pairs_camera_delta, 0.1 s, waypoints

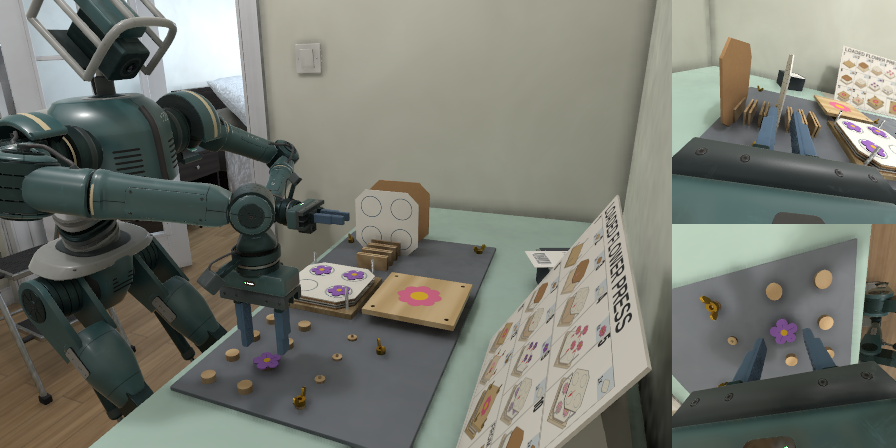R -107 177 768, 4 94 33, -91 -10 41, 52. L 14 -14 1206, 90 11 -42, -43 31 -85, 19. Base. Camera 1232, -4 -94 -33

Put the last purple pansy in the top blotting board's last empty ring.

R: position x=+1 y=+22 z=+8 rotation rx=+0.6 ry=-0.1 rz=+0.0 | L: position x=+0 y=+0 z=+0 | base forward=+0 left=+0 turn_left=+0.0
